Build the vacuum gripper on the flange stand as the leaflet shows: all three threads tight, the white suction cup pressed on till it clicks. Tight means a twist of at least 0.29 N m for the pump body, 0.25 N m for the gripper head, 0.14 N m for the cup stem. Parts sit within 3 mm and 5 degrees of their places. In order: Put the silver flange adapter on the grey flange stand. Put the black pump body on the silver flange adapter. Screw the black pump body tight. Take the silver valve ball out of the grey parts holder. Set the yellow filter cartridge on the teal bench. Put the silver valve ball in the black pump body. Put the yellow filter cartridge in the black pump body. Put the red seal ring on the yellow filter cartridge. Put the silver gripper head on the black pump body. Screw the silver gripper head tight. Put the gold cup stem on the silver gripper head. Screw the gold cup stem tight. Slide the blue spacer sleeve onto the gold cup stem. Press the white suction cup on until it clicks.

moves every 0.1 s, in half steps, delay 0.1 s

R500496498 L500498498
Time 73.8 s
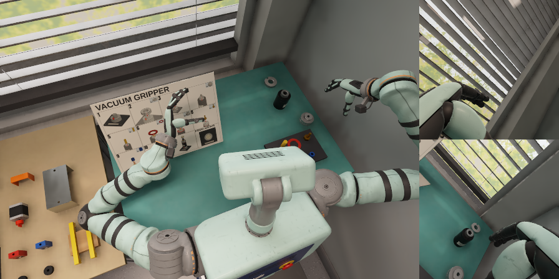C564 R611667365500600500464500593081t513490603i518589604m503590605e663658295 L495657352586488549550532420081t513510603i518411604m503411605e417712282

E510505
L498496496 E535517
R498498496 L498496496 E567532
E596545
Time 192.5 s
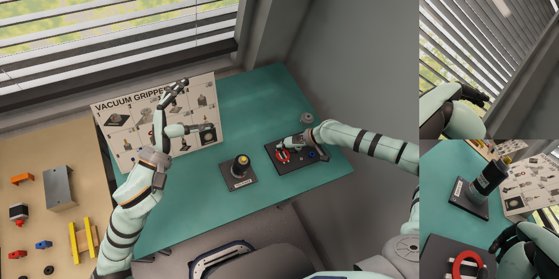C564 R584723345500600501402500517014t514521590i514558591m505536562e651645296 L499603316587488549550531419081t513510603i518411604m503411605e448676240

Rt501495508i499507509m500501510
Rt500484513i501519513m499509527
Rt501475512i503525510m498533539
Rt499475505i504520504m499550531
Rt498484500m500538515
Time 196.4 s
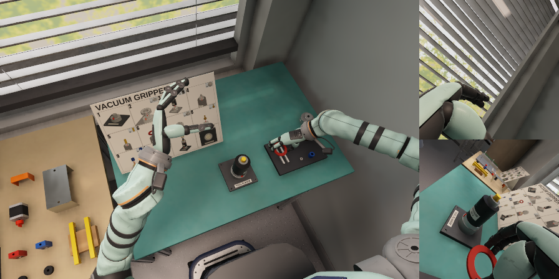C564 R573707340490599497401490496048t513509605i518570606m503570605e650642297 L499603316587488548550531419081t513510603i518411604m503411605e448676240

R423444470499478514500
R418454468499478514500
R414466464499478514500
R412480464501478514500
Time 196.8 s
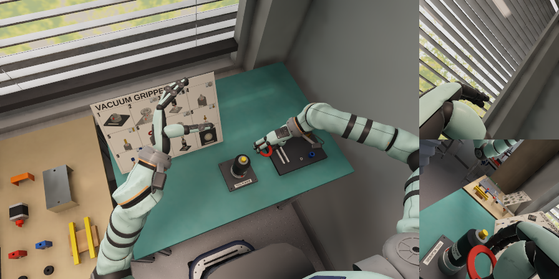C564 R555696334481598493404480479048t513509605i518569606m503570605e644642303 L498603316587488549550531419081t513510603i518411604m503411605e448676240

R423492470501480512500
R443500477500486510500
R465500484500492506500
hold
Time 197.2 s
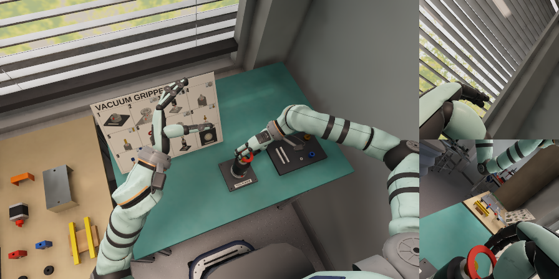C564 R539695328475596490410473467048t513510605i518569606m503570605e634648307 L498603316587488549550531419081t513510603i518411604m503411605e448676240

R498498496t501506500m500497500
hold
hold
hold
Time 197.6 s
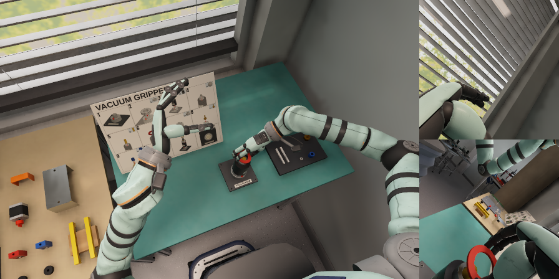C564 R538695328474596490410472466047t513510605i518569606m503570606e632648308 L498603316587488549550531419081t513510603i518411604m503411605e448676240

R506510496504502502500
R510524496506502502500e510506494
R508524496504502500500e504508494
R506520496504500500500e500512494
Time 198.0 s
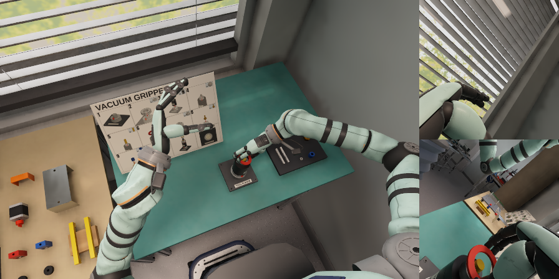C564 R540699328474596493410473467047t514510605i518569606m503570606e634649307 L498603316587488549550531419081t513510603i518411604m503411605e448676240

R500512494
R494506494502500498500
R492502494505500488500
R492502494509500478500t499506499i500496500m500497499
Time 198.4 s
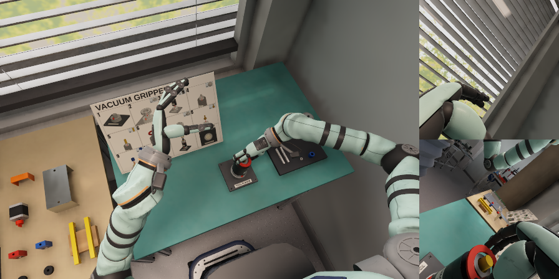C564 R539702327475597495409475466049t514509605i518570606m503570606e633651306 L498603316587488549550531419081t513510603i518411604m503411605e448676240

R494502496511500473500
R496502496511500473500
R498506496509500480500
R500510498505500486500
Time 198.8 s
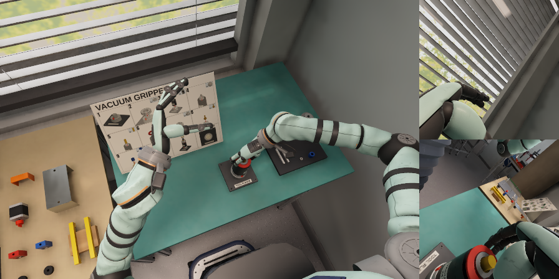C564 R539704327494600502407496465050t513508604i518570606m503571605e629645311 L498603316587488549550531419081t513510603i518411604m503411605e448676240

R500506498
R500500498502500498500
hold
hold
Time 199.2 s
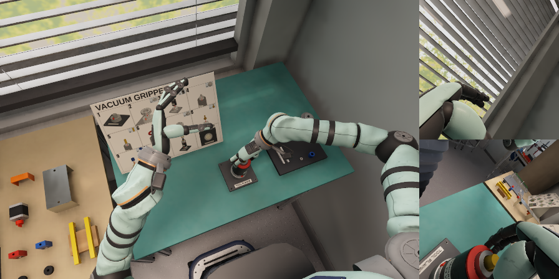C564 R539705327499600504406501465050t513508604i518570606m503571605e626643312 L498603316587488549550531419081t513510603i518411604m503411605e448676240

hold
hold
R502500498
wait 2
Rt500506500i499497500m501497500
Rt500502500i500499500m500499500
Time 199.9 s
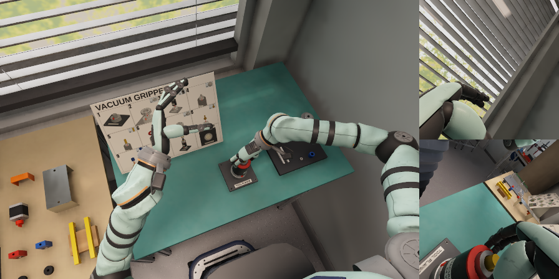C564 R539705327499600504406501465050t513508604i518570606m503571605e627644312 L498603316587488549550531419081t513510603i518411604m503411605e448676240

Rt500499500i500501500m500501500
Rt500499500i500501500m500501500
Rt500498500i500502500m500502500
Rt500497500i500502500m500502500
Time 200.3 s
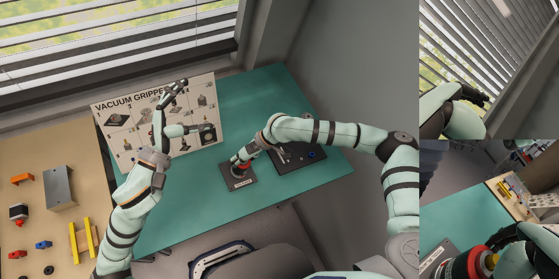C564 R539705327499600504406501465053t513507604i518572606m503573605e627644312 L498603316587488549550531419081t513510603i518411604m503411605e448676240

Rt500494500i500506500m500506500
Rt500494500i500506500m500506500
hold
hold
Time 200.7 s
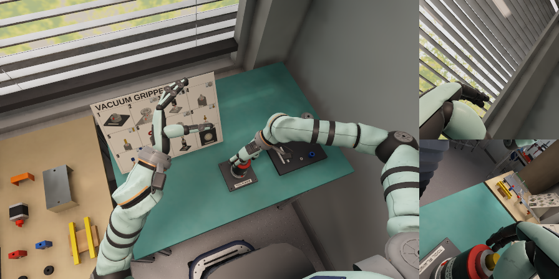C564 R539706327499600504406501465065t513501604i518578606m503578606e627644312 L498603316587488548550531419081t513510603i518411604m503411605e448676240

R500494496
R500476496
R502456498
R500450498
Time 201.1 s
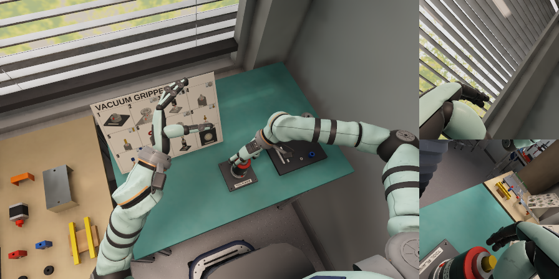C564 R539702327499600504406501465067t513500604i518579606m503579605e627642312 L498603316587488548550531419081t513510603i518411604m503411605e448676240

R500456498
R500472498
hold
hold
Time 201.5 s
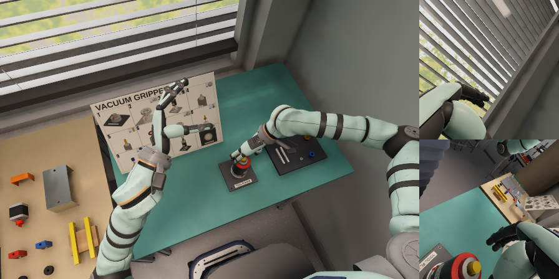C564 R539695327499600504406501465067t513500604i518579606m503579605e628638313 L498603316587488548550531419081t513510603i518411604m503411605e448676240

hold
R521500513498510500500t500498500i500502500m500502500
R544500532498520500500
R562502547500528500500
R573504559500534502500e549486478
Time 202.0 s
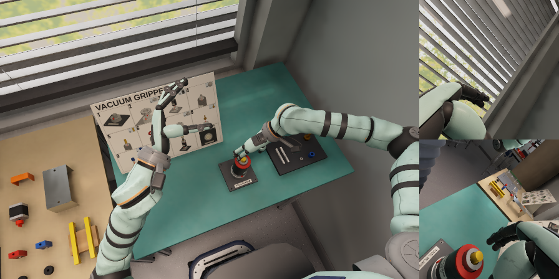C564 R544695330500600503404500472070t513498604i518580606m503581605e632637311 L498603316587488548550531419081t513510603i518411604m503411605e448676240

R579508560498536502500e545486478
R579514560498536500500
R575516561500536500500
R575518561500538500500
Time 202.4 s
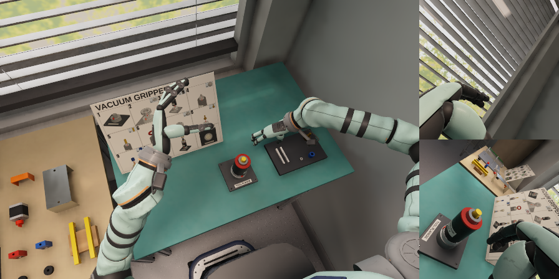C564 R561698344499600502400499499071t513498604i518581606m503581605e642635306 L499603316587488548550531419081t513510603i518411604m503411605e448676240

R575520561500538500500
R575522559500536500500
R575524559500536500500
R575526559500538500500
